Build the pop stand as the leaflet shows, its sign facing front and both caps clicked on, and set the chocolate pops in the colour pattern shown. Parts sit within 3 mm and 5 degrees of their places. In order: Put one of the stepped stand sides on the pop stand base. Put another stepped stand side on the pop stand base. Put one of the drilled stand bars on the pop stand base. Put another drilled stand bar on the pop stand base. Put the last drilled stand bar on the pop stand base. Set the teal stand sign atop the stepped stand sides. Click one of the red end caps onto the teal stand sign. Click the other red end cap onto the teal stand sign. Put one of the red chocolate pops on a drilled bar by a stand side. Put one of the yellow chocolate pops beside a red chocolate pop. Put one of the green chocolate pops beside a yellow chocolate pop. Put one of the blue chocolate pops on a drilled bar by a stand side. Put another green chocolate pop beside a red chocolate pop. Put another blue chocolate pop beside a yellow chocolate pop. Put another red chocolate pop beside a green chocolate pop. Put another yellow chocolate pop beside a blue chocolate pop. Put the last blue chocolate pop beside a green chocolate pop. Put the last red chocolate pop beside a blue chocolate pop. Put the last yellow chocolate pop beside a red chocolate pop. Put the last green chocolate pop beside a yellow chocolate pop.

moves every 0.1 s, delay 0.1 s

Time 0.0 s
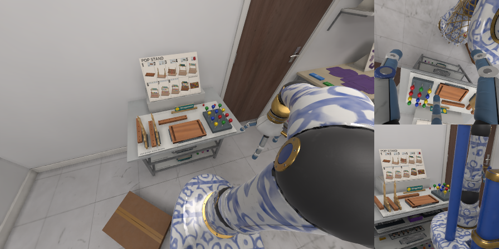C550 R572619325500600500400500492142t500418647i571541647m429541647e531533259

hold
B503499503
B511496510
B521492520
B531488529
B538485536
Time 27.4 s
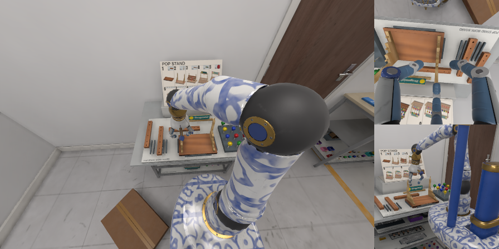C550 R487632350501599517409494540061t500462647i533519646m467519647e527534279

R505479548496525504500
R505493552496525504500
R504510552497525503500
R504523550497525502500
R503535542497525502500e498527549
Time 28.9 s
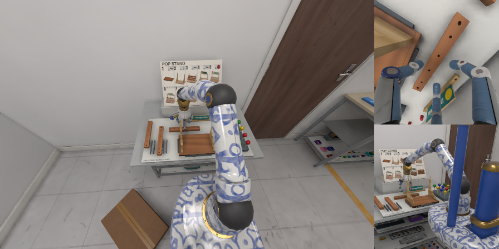C550 R490670391500600500492500600061t500462647i533519646m467519647e522565329

R500503500
hold
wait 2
R499503500500500501500
R498507500
R499513499
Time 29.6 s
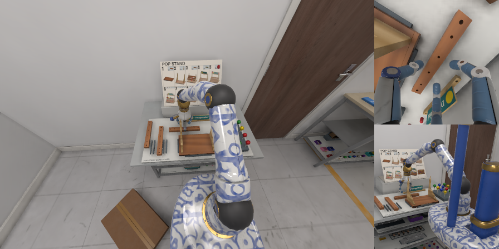C550 R489672391500600500492500600061t500462647i533519646m467519647e522566330

R499516499
R499515500501500501500
R500510500
R500505500
hold
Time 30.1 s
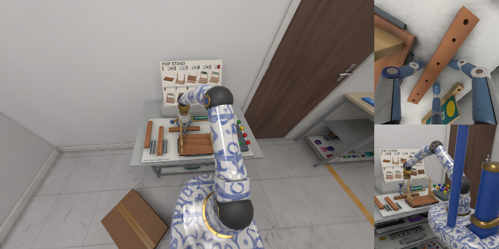C550 R489678391499600501492499600061t500462647i533519646m467519647e521569332

R500500500
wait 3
Rt500506500i495497500m505497500
Rt500512500i491495500m510495500
Rt500513500i490494500m510494500
Rt500505500
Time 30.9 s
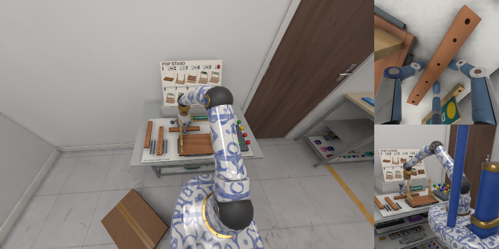C550 R489679391499600501492499600051t500467647i529517646m471517647e521569332

Rt500503498i495497498m505497498
Rt500511494i488492493m513492493
Rt500519491i481488489m520487488
Ri484488491m516488491
R500496500t500520492i486488492m514488492
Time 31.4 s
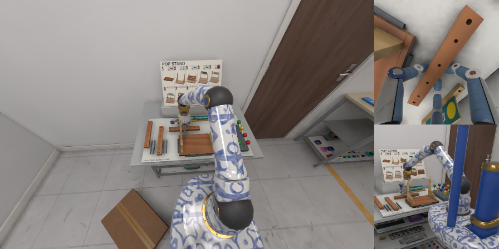C550 R489679391499600501492499600031t500472646i517513643m484513643e521570332

R500491501i489489494
R499482503
R499473505
R499461506
R500452506499500499500
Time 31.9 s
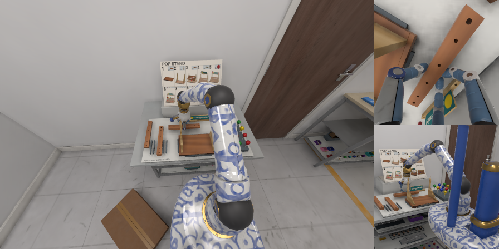C550 R489672392499600501492499600024t500473646i510513641m490513641e522567330

R501447503e505486489
R502445500498500500500
R506445495
R507446490
R510447483499501500500
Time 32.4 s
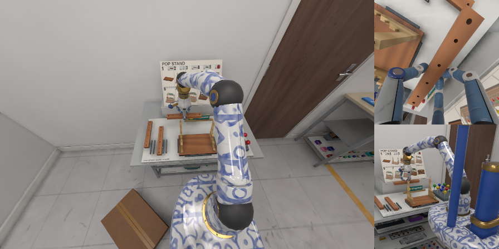C550 R490646393499600500492500600024t500473646i509513641m490513641e524558323

R514451476498501500500
R518460468
R521471460498500499500
R523487455
R522506454498500500500
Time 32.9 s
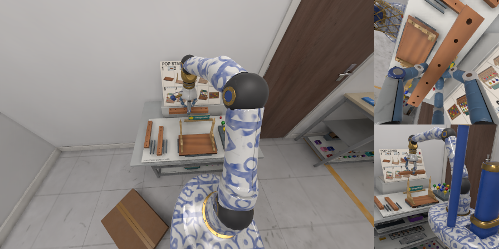C550 R497623379499600499493501600024t500473646i509513641m490513641e529545306

R520523457497500500500
R517535462
R514543469
R511547473
R509548478498500500500
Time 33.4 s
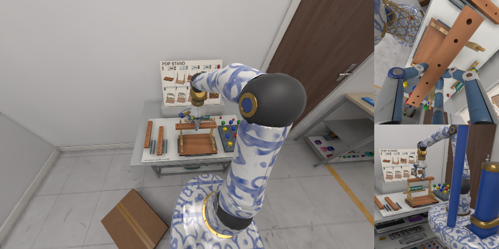C550 R507636359499600496492504600024t500473646i509513641m490513641e531538292

R508550481
R506547486
R503539489
R502530492500500499500
R502522495
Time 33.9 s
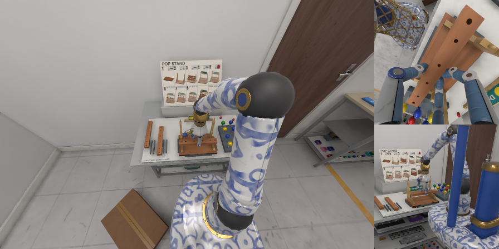C550 R510660350499600494492506600024t500473646i509513641m490513641e532541299

R501513498500500500500
R500505499
hold
hold
hold
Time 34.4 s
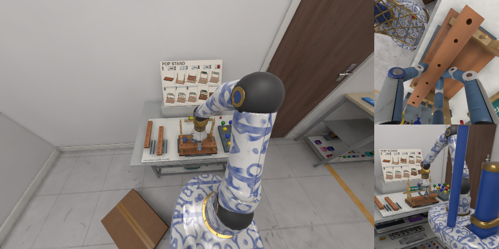C550 R511667348500600494492506600024t500473646i509513641m490513641e532543303

hold
R500501499
R501503498498500500500
R501504498
R501504499
R500504500
R500504500
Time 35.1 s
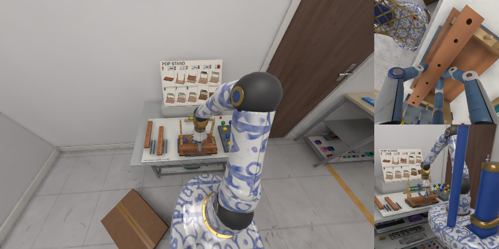C550 R511669348500600492492507599024t500473646i509513641m490513641e532544304

R500505500
R500505500
R500505500
R500505500
R501504500
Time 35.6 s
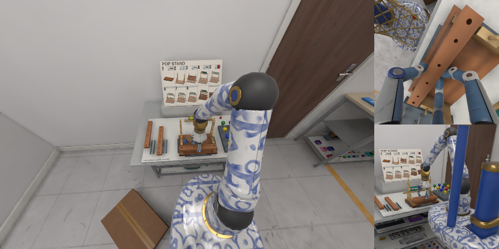C550 R511671348500600492492508599024t500473646i509513641m490513641e532545306

R500502500
Re503501502
hold
hold
hold
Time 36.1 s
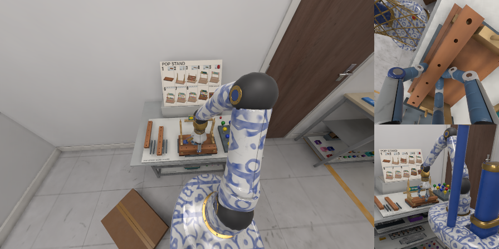C550 R511672348500600492492508599025t500472646i509513641m491513641e532545308

Rt500510497i497494498m504494498
Rt500499500i500499500m501500500
R500499500i501500500m499500500
Rt500499500i502501500m498501500
R501498500t500499500i502501500m497501500
Rt500498499i503501500m497501500
R500496500t500491500i515505503m486505503
R500492499t500489500i518505504m482505504
R501481497t500494501i517504504m483504504
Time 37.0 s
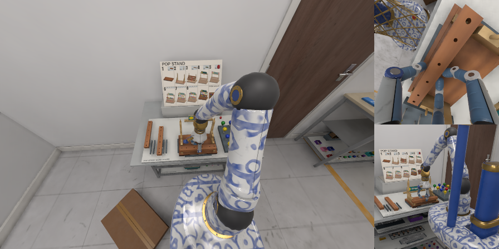C550 R511671348500600493492507599034t500467646i514515642m486515642e532545307

R500471494t500499500i511502502m489502502
R494463493i506501501m494501501
R484460494499501500500t500501500m497500501
R472467499499503499500m498500501
R462479505499507499500
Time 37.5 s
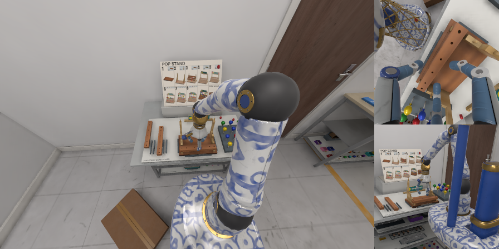C550 R509656345500600493493507599060t500461646i532519646m468519646e532539294

R454491511500514499500
R451498514501520499500
R449503516501525499500
R449507517502528499500
R452511517502530499500
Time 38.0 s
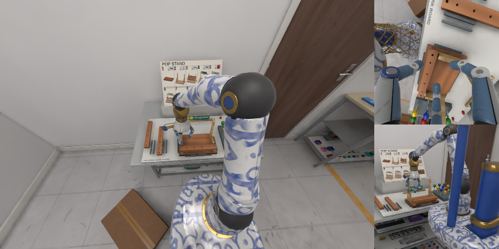C550 R486651350501600493521507598061t500462646i532519646m467519647e523542300

R454512517502530499500
R456512518502530499500
R457513519503530499500
R458515519503530499500
R458516520503530500500
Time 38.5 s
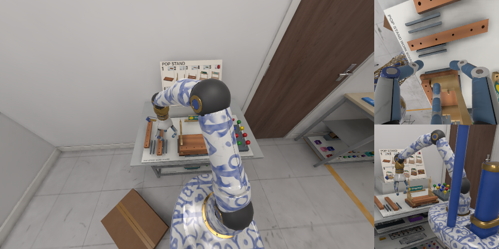C550 R462657359501600495568503573061t500462646i532519646m467519647e508552311

R457517522503530500500
R457517523503529500500
R458517524503527500500e469537514
R461517525502524500500
R469515523502518500500
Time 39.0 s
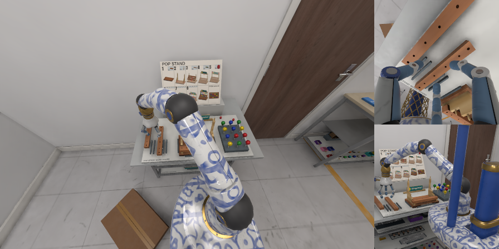C550 R439665370500600498596500530061t500462646i532519646m467519647e490568318

R477512519502513501500
R487509513502507501500
R495507507501503501500
R499505503
hold
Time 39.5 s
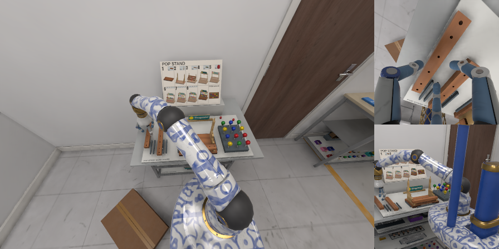C550 R429671378500600499600500509061t500462646i532519646m467519647e482583322

hold
hold
hold
R500503500501500500500
R500507500
R501512500501501500500
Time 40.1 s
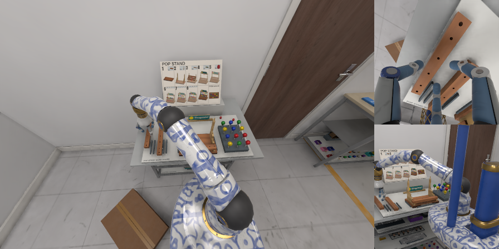C550 R429672378500600500600500509061t500462646i532519646m467519647e482583322

R501516500
R500514500
R500510500
hold
hold
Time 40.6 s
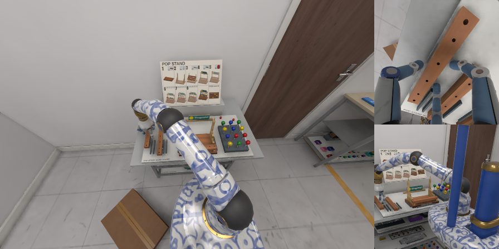C550 R429678378500600501600500508061t500462646i532519646m467519647e481586323

hold
Rt500503500i499499501m503498500
Rt500508500i494496501m507496500
R500500500t500512500i490494500m511494500
Rt500512500i489493500m511494500
Rt500502499i497498499m503498499
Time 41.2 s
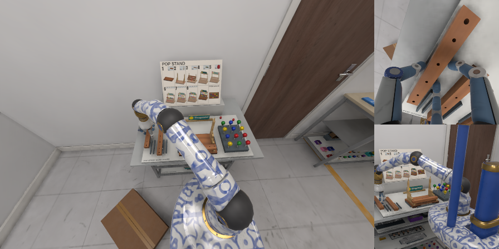C550 R429679378500600501600500508048t500469647i528516647m473516647e481586323

Rt500505497i492495496m508495496
Rt500513494i484490491m515489491
Rt500518492i481488489m519487489
Rt500517493m515489491
R501495498500499500500t500522492i490488495m511488494
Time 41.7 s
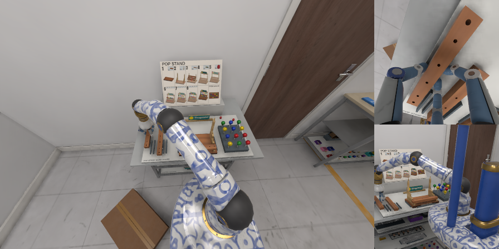C550 R429679378500600501600500508028t500472646i514512642m486512642e481586323

R503491495500498500500t500520492i490488494m511488493
R510487488500495500500
R517484480500491500500
R527481474499486500500
R534480470499482500500
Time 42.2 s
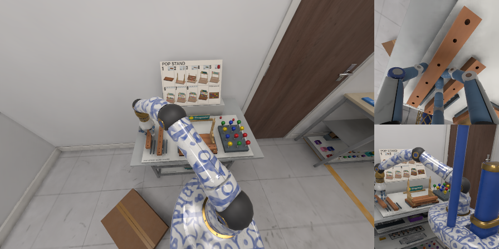C550 R433675374499600501599500515023t500472646i508512641m491512641e484577320

R540480470498479500500
R544481472498477499500
R546483475498475499500
R547485476498474500500
R549486478498473500500
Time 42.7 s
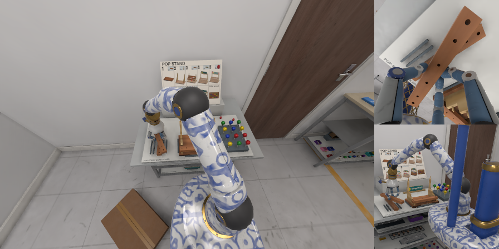C550 R453665359499600500586501551023t500472646i508512641m491512641e500556312

R550487480498473500500
R551488483498473500500e536481485
R553489484498472500500
R553491487498472500500
R553492489498473500500
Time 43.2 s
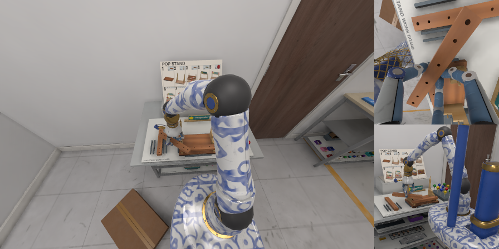C550 R479659349499600498552502585023t500472646i508512641m492512641e518544302

R553493493498475500500
R554495498498476500500
R549500507498479500500
R540504516498482500500
R523507524499485500500
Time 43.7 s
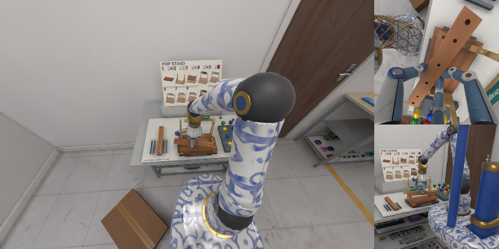C550 R506657348499600496511504599023t500472646i508512641m492512641e530539296

R507509527500489500500
R498509521500493500500
R497507512
R498504504500499500500
hold
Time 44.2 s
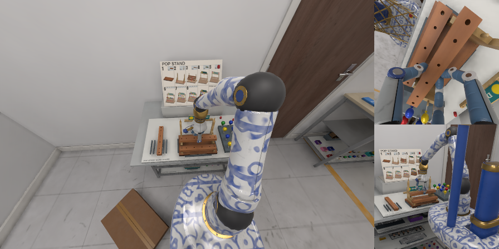C550 R511661358500600494493506600023t500472646i508512641m492512641e533544305

hold
R500499500
hold
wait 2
R499501499499500501500
R499502498498500501500
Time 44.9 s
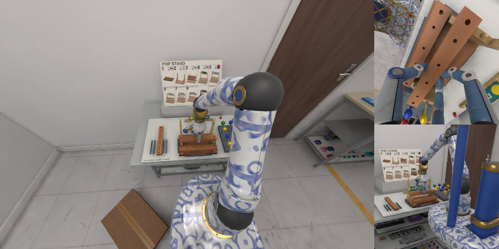C550 R511661358500600494493506600023t500472646i508512641m492512641e533544306

R500502498
R500503499
R500504500
R500505500
R500505500
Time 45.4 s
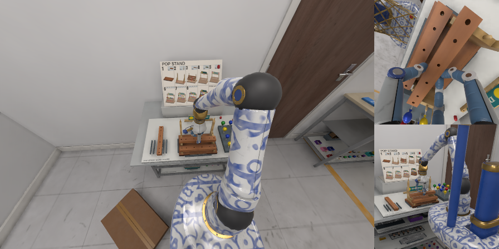C550 R510663358499600493493507599023t500472646i508512641m492512641e534545307

R500506500
R500506500
R500504500
hold
hold
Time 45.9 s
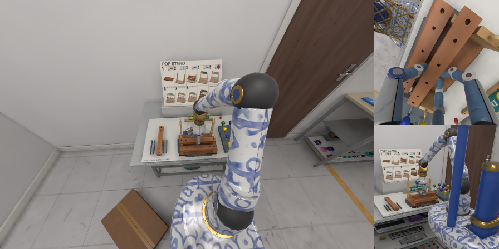C550 R510666357499600493493507599023t500472646i508512641m492512641e534546309

hold
Rt500517493i494493496m506493496
R500499500t500507497i505500501m495499501
Rt500494500i518507505m482507505
R500498500t500489500i523509505m477509505
Rt500489501i523509504m477509504
R500498500i513502502m487502502
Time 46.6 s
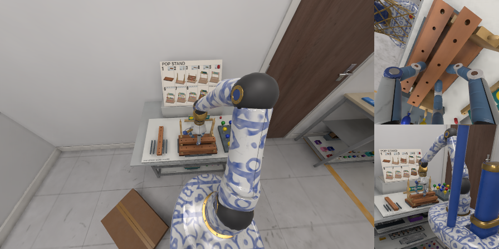C550 R510665357499600493493507599050t500465646i525519646m475519646e534546309

R500496500t500498501i505499501m494499501
R500491500500499500500i501498500m499498500
R500480500500496501500t500501500
R499468500500493501500
R498457501500489501500
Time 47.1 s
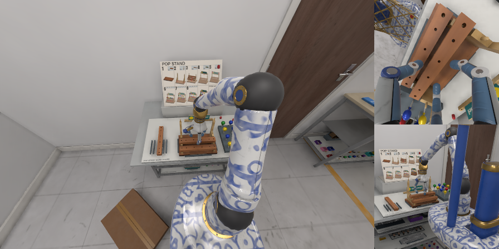C550 R510659357498600493489507599062t500461647i533520647m466520647e534544306

R494451502501486501500
R490448504501482501500
R484449505501480501500
R475454508500478501500
R467460511501477501500
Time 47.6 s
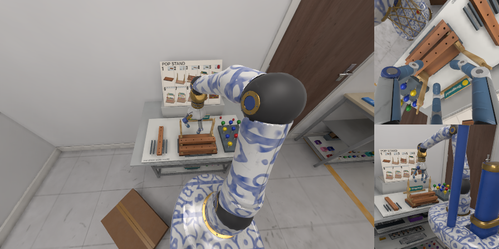C550 R505634359499600495461504592062t500461647i533519647m466520647e533538294

R458474513501475501500
R452488515501475501500e493512527
R448503517501474501500
R450513516501475501500
R451522514502475502500
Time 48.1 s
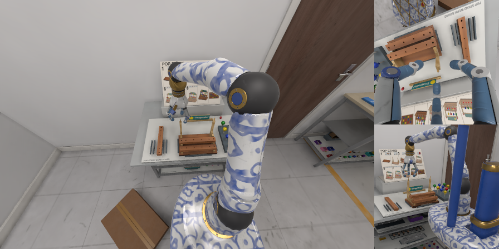C550 R482626366500600496425502566062t500461647i533519647m466520647e529543303

R454529514502474502500
R457534514502475501500
R459537513502476501500
R463540511502477501500
R466544510502477501500
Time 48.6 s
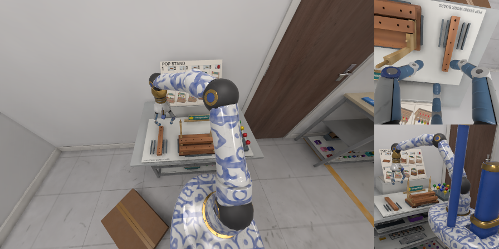C550 R460642373500600497404500527062t500461647i533520647m466520647e519556320

R470546509502479501500
R474547507502482501500
R482544505502485501500
R489537503502489500500
R495526502502494500500
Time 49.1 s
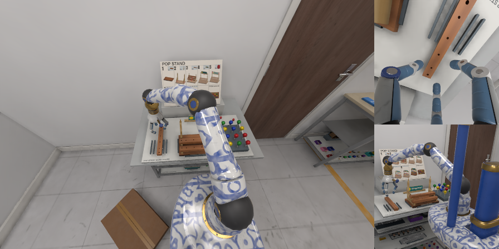C550 R447664377500600499400500495062t500461647i533520647m466520647e508572330

R498517501501497501500
R500509500
hold
hold
hold
hold
